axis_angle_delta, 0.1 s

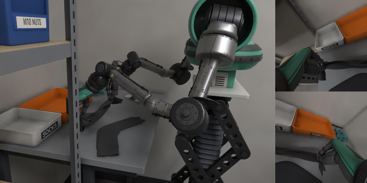R 444 -41 122, 6 12 -99, 89 -46 0, 0, tips 17 41 125, 22 48 125, 8 50 126, -12 47 122, -28 49 109. L 482 220 120, 4 -12 -99, -95 -30 -1, 0, tips 15 -36 125, 21 -50 126, 2 -49 124, -12 -47 122, -27 -49 109. Base. Camera 106 942 470, 20 -94 -29, -97 -22 5

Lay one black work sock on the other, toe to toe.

right position: -1.1 0.0 1.7; rotation: -0.46 0.89 0.03 0.3; thumb: 0.3 3.9 -2.3; index: -0.4 -2.0 -1.0; middle: -0.2 -1.2 -0.6; ring: 0.0 0.0 0.0; little: 0.0 0.1 0.0
left position: -1.1 0.0 1.7; rotation: -0.22 0.94 -0.24 0.4; thumb: 0.5 -4.0 -2.2; index: -0.3 2.2 -1.1; middle: 0.2 0.8 -0.4; ring: 0.0 -0.1 0.0; little: 0.0 -0.1 0.0
base: 0.0 0.0 0.0
